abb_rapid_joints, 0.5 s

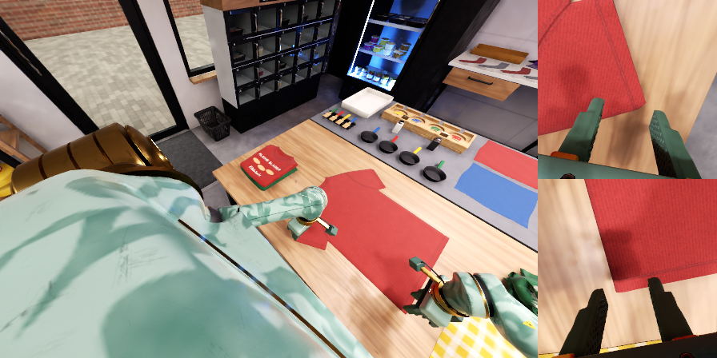R joints 63 35 -98 88 -137 77 -51, 422 -187 857, 0 1 -100, 100 -2 0, 40. L joints 8 17 -29 105 62 -126 -14, 336 171 853, -1 -1 -100, -100 1 1, 45. Torso joints 453. Base. Head 49 52. Camera 83 57 1484, 41 47 -78, 75 -66 0
T_ROB_R: MoveAbsJ [63.0,35.3,-97.7,88.2,-137.0,77.2,-50.7], vmax, fine, tool0;
T_ROB_R: g_MoveTo 39.9;
T_ROB_L: MoveAbsJ [7.6,16.9,-29.0,105.5,62.5,-126.2,-13.9], vmax, fine, tool0;
T_ROB_L: g_MoveTo 44.9;
Set_torso [452.8];
Set_base [0.0,0.0,0.0];
Set_head [48.7,51.6];

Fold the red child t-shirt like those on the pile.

T_ROB_R: MoveAbsJ [63.7,36.1,-96.9,90.1,-137.6,78.9,-50.9], vmax, fine, tool0;
T_ROB_L: MoveAbsJ [7.8,16.7,-28.6,107.2,64.3,-129.1,-11.8], vmax, fine, tool0;
Set_torso [444.2];
Set_base [-0.1,-0.1,0.0];
